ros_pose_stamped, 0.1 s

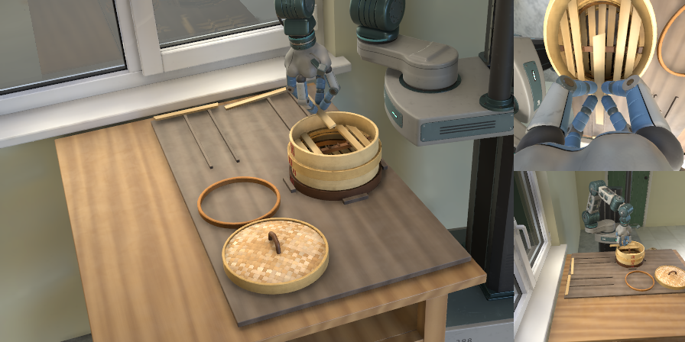R 382 151 183, -14 -3 -99, 84 -54 -10, 18, tips 0 -18 156, 18 0 156, 0 18 156, -18 0 156. Base. Camera 622 1754 1045, -4 -84 -54, -99 11 -8
pose: {position: {x: 0.3819, y: 0.1511, z: 0.1829}, orientation: {x: -0.874, y: -0.481, z: 0.072, w: 0.020}}
gripper: {position: 0.0178}
thumb: {thumb_x: 0.0000, thumb_y: -0.0184, thumb_z: 0.1561}
index: {index_x: 0.0182, index_y: 0.0000, index_z: 0.1557}
middle: {middle_x: 0.0000, middle_y: 0.0184, middle_z: 0.1562}
ring: {ring_x: -0.0180, ring_y: 0.0000, ring_z: 0.1561}
base: {forward: 0.0000, left: 0.0000, turn_left: 0.000}

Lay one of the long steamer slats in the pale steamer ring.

pose: {position: {x: 0.3505, y: 0.1961, z: 0.1761}, orientation: {x: -0.874, y: -0.476, z: 0.093, w: 0.028}}
gripper: {position: 0.0028}
thumb: {thumb_x: 0.0000, thumb_y: -0.0158, thumb_z: 0.1550}
index: {index_x: 0.0136, index_y: 0.0000, index_z: 0.1537}
middle: {middle_x: 0.0000, middle_y: 0.0127, middle_z: 0.1537}
ring: {ring_x: -0.0121, ring_y: 0.0000, ring_z: 0.1533}
